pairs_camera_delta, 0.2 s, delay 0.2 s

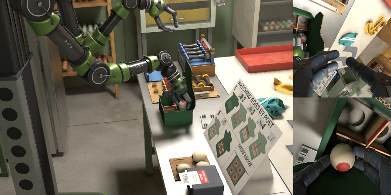R 168 30 1915, 26 73 64, -63 -37 68, 35, tips 0 -27 145, 12 26 147, -12 25 146. L 122 -325 1920, 66 71 25, 70 -70 15, 11, tips 0 15 145, 12 -14 147, -12 -14 147. Base. Camera 1051, -4 -87 -48

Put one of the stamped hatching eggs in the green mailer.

R: position x=+0 y=+0 z=+0 grip=+7 thumb thumb_x=+0 thumb_y=-3 thumb_z=+0 index index_x=+0 index_y=+3 index_z=+0 middle middle_x=+0 middle_y=+4 middle_z=+0 | L: position x=+0 y=+0 z=+0 grip=+1 thumb thumb_x=+0 thumb_y=-1 thumb_z=+0 index index_x=+0 index_y=+1 index_z=+0 middle middle_x=+0 middle_y=+1 middle_z=+0
